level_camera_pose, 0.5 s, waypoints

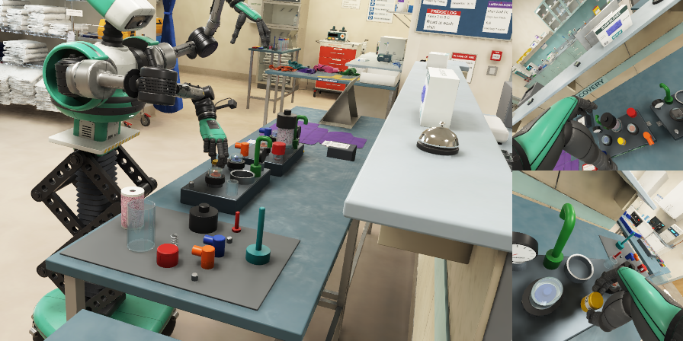R -85 485 1463, 1 100 -2, 47 -2 -88, 33, tips 14 23 125, 24 72 125, 7 71 126, -10 43 56, -22 41 51. L -14 129 1756, 0 100 0, -98 0 21, 96, tips 15 12 123, 21 -106 124, 4 -106 125, -13 -107 122, -28 -104 102. Base. Camera 575, 3 33 95, 100 -8 0
R479621616501600498547498412033t500500500i500500500m500500500r500500500l500500500 L496532689500600500402500521096t500500500i500500500m500500500r500500500l500500500 B500500500

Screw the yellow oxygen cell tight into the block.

R478622615501600499592499461042t501495499i500504500m499504499r500498507l500498507
